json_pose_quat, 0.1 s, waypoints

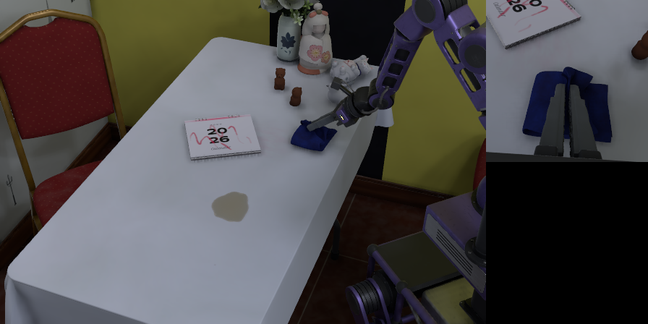R 558 216 800, 59 48 -66, 63 -78 0, 5. Camera -931 1037 2003, 73 -30 -62, -39 -92 -1
{"arm": {"position": [0.558, 0.216, 0.800], "rotation": [0.139, -0.857, -0.305, -0.391], "gripper": 0.005}}

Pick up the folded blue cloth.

{"arm": {"position": [0.542, 0.247, 0.860], "rotation": [0.139, -0.859, -0.301, -0.390], "gripper": 0.004}}
